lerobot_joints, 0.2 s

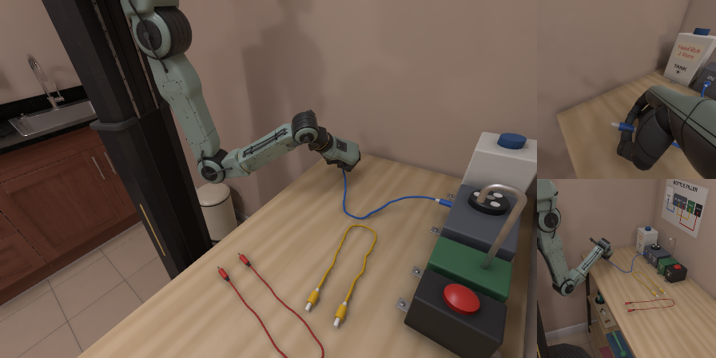R joints -3 3 119 27 -85 12, 545 162 32, -10 49 -87, 99 14 -4, 1, tips 22 41 128, 24 70 130, 8 52 77, -14 50 69. Torso joints 630. Base. Camera 580 -653 520, -30 77 -56, 95 30 -9
{"j1.pos": -2.5, "j2.pos": 2.8, "j3.pos": 118.8, "j4.pos": 26.8, "j5.pos": -85.3, "j6.pos": 11.6, "grip.pos": 1, "thumb_x.pos": 21.8, "thumb_y.pos": 41.2, "thumb_z.pos": 128.0, "index_x.pos": 24.5, "index_y.pos": 70.0, "index_z.pos": 130.2, "middle_x.pos": 8.5, "middle_y.pos": 52.4, "middle_z.pos": 76.7, "ring_x.pos": -13.6, "ring_y.pos": 50.5, "ring_z.pos": 68.7, "t1.pos": 630.0, "forward.pos": 0.0, "left.pos": 0.0, "turn_left.pos": 0.0}

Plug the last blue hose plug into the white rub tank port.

{"j1.pos": -4.6, "j2.pos": 4.5, "j3.pos": 119.4, "j4.pos": 19.8, "j5.pos": -86.0, "j6.pos": 21.3, "grip.pos": 0, "thumb_x.pos": 23.8, "thumb_y.pos": 55.2, "thumb_z.pos": 121.1, "index_x.pos": 27.5, "index_y.pos": 56.0, "index_z.pos": 122.2, "middle_x.pos": 8.5, "middle_y.pos": 54.4, "middle_z.pos": 75.7, "ring_x.pos": -13.6, "ring_y.pos": 50.7, "ring_z.pos": 67.7, "t1.pos": 630.0, "forward.pos": -0.1, "left.pos": 0.0, "turn_left.pos": 0.0}
